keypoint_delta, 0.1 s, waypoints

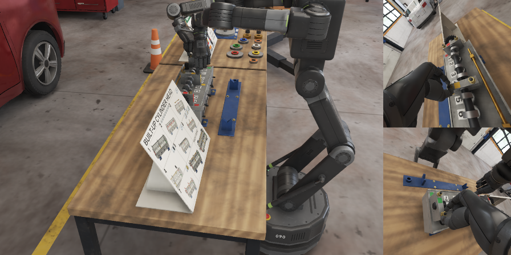R -13 673 1703, 0 100 0, 69 0 -73, 5, tips 15 33 125, 15 62 126, 7 44 74, -10 40 66, -21 39 59. L 19 673 1501, 0 100 0, -4 0 100, 4, tips 15 -33 125, 16 -60 125, 6 -43 74, -10 -40 66, -22 -39 60. Base. Camera 860, -1 55 84, 100 1 0

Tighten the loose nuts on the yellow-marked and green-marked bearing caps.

R500501501504499497496499503t500505498i502491498m500500500r500500500l499500499 L500500500501500495499500503t500500499i501505500m500500500r500500500l500500499 B500500500
